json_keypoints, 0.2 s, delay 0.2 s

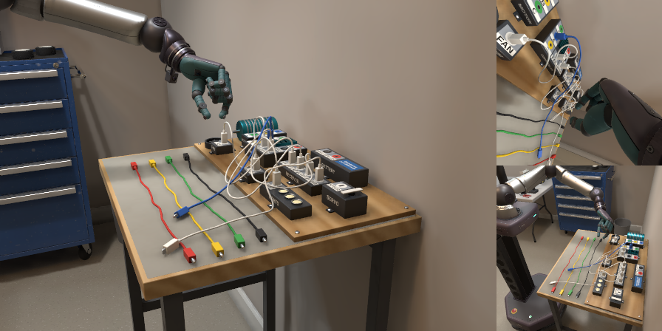R 573 74 959, -19 -72 -67, 97 -23 -2, 7, tips 15 31 125, 16 62 126, 6 44 74, -10 40 66, -22 39 60. Base. Camera 265 -842 1190, 36 87 -34, 92 -39 -2
{"arm": {"points": [595.3, 160.2, 1039.7, 559.3, 77.1, 959.8, 585.9, 70.8, 959.1], "thumb": [15.2, 30.7, 124.7], "index": [15.7, 62.3, 126.0], "middle": [6.4, 43.6, 74.4], "ring": [-10.3, 40.5, 66.4], "little": [-21.7, 39.1, 59.9]}, "base": [0.0, 0.0, 0.000]}

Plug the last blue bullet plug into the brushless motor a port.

{"arm": {"points": [572.5, 82.7, 1022.8, 511.4, 16.4, 942.4, 534.3, 1.4, 942.1], "thumb": [15.3, 30.5, 124.7], "index": [15.6, 62.5, 126.0], "middle": [5.7, 43.7, 74.0], "ring": [-10.4, 40.7, 65.6], "little": [-21.5, 39.1, 60.0]}}
